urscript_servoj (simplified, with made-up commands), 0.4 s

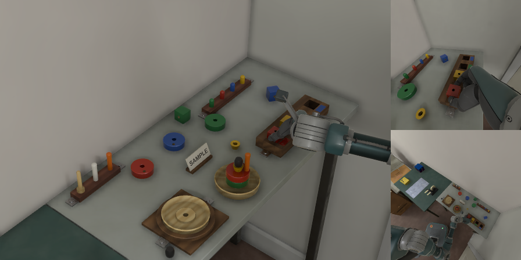R joints -27 23 19 114 -22 -76 131, 329 -509 45, 58 -30 -76, -46 -89 0, 16, tips 15 25 124, 15 67 125, 6 45 63, -10 43 56, -22 42 51. Torso joints 771. Base. Camera 310 770 1077, 14 -76 -63, -98 -19 2
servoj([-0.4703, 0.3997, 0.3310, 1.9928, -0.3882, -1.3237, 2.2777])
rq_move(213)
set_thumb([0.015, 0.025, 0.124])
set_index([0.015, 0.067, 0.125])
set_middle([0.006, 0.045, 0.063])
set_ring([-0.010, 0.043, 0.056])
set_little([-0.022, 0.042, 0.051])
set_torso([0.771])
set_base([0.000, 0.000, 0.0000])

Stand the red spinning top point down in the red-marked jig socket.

servoj([-0.4701, 0.3994, 0.3311, 1.9914, -0.3876, -1.3234, 2.2775])
rq_move(214)
set_thumb([0.014, 0.025, 0.124])
set_index([0.015, 0.068, 0.126])
